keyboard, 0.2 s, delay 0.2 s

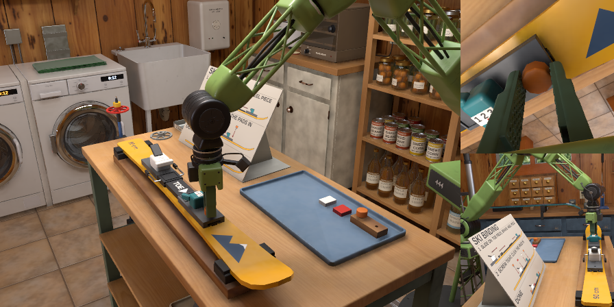R -58 542 891, 0 100 0, 19 0 -98, 26. Base. Camera 1487, -1 40 92, 100 2 0

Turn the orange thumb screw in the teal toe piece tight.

> d1 e17 x8
